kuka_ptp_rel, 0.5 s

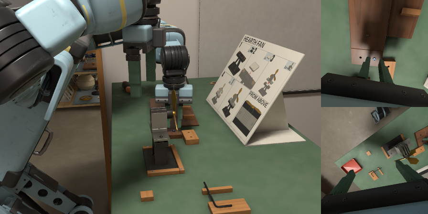R joints 5 109 62 123 -56 106 -108, 345 -342 255, 0 0 -100, 34 94 0, 110. L joints 134 2 -103 90 103 -77 -16, 454 -67 42, -1 -1 -100, 98 -20 -1, 23. Torso joints 336. Base. Camera 295 -996 440, 12 93 -34, 99 -13 -2

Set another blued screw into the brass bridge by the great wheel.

L: PTP_REL {A1 -1.13, A2 -0.21, A3 -0.67, A4 0.02, A5 -1.13, A6 0.79, A7 0.35}
